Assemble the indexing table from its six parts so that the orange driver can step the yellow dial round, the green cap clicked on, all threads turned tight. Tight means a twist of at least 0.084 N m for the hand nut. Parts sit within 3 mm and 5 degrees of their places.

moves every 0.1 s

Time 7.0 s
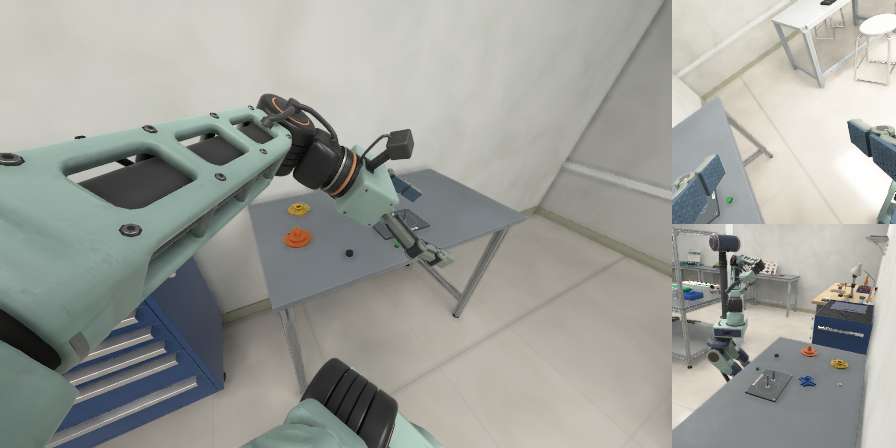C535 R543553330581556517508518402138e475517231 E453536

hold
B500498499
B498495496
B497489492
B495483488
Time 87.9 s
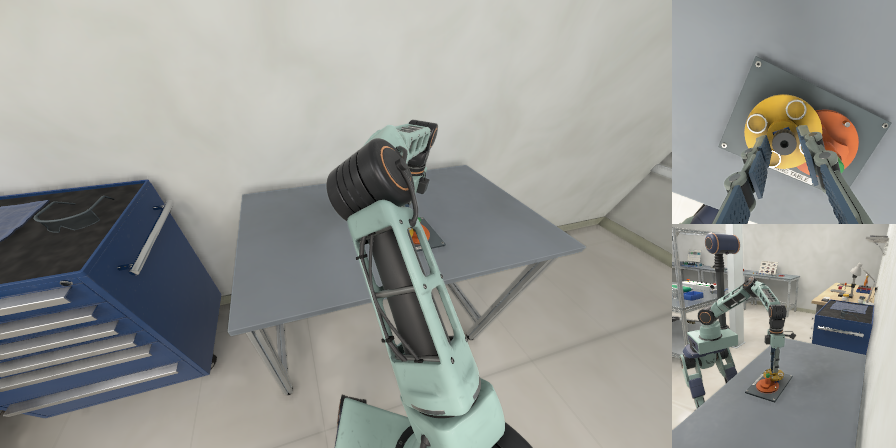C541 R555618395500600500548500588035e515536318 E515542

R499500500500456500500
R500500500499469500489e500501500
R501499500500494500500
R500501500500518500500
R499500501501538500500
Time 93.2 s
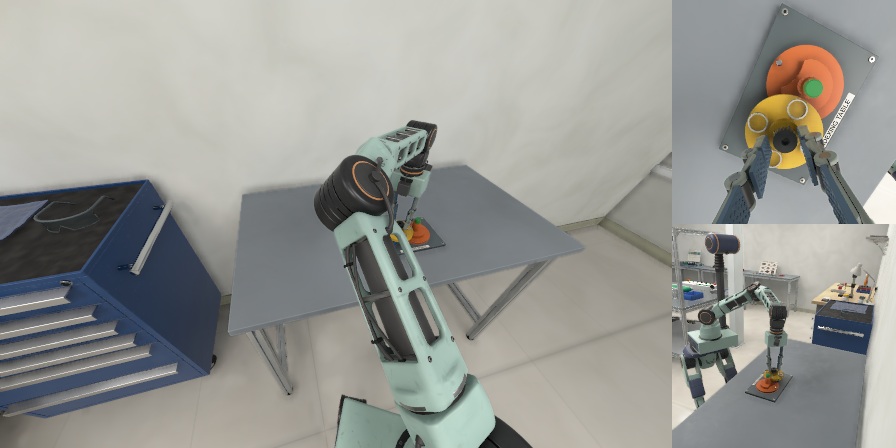C541 R555619395500600499588499453035e510542320 E515542

R501499500500445501500
R500500500499444500500e510489496
R499500500499444500500
R500499500500445500500e504494497
R500500500500445500500
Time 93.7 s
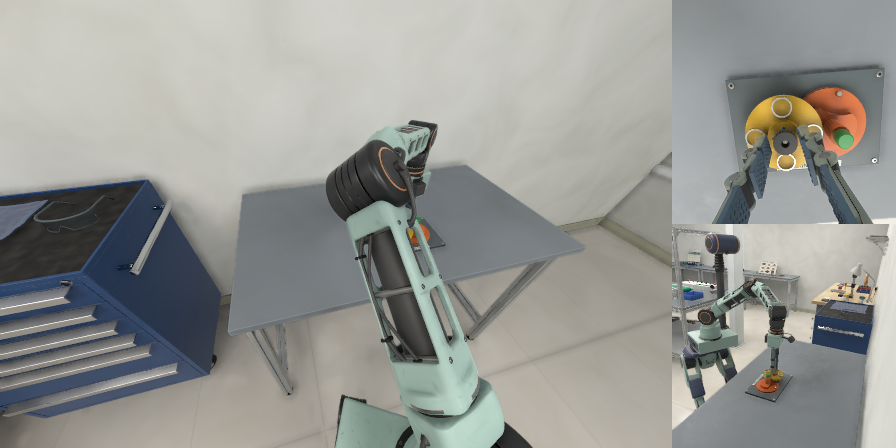C541 R555619395500600500590500544035e515537318 E515542

R499500500499445500500e499501500
R500500500499447500500
R500501500500455500500e499501500
R501500500500469500489
R500500500500494500500
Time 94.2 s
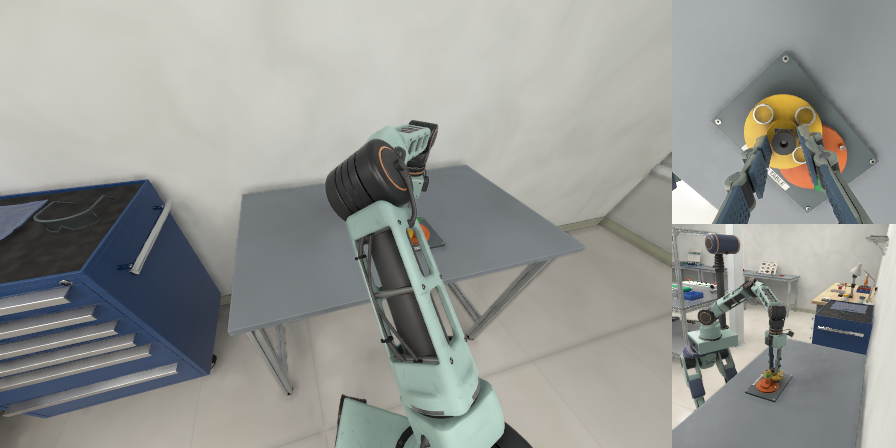C541 R555619395500600500516500599033e515537318 E515542

R500500500500519500500
R500500501500538500500
R500500500500550500500
R499500500501554500495
R499500500501555500500e491510503
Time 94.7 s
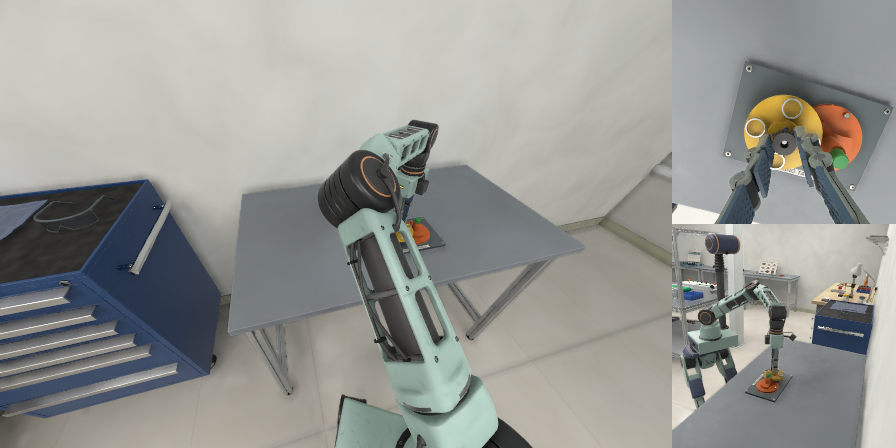C541 R555619395500600500575500566028e511542320 E515542

R499500500501556500500
R499500499500556499500
R498500499500556499500e493511503
R498500499500555500500
R498500499501555500500
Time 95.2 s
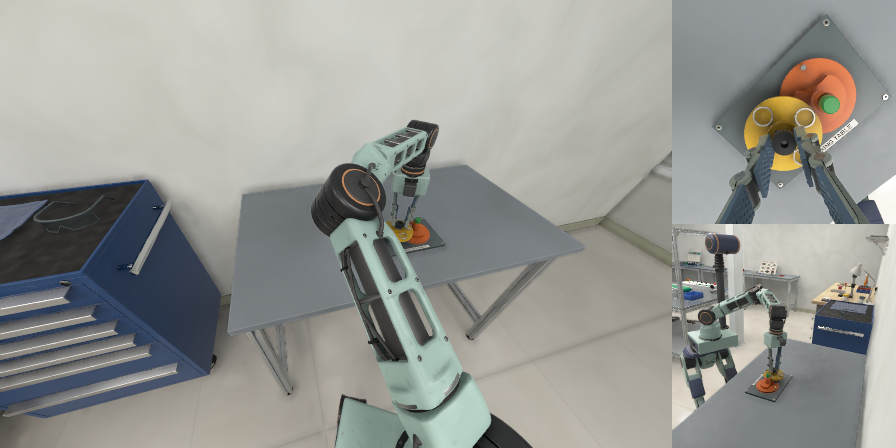C541 R556619395500600500595500468028e507548322 E515542

R497500499500554500500
R497500499500556500500e495510503
R497500499500556501500
R497500500501556501500
R496500500501555501500
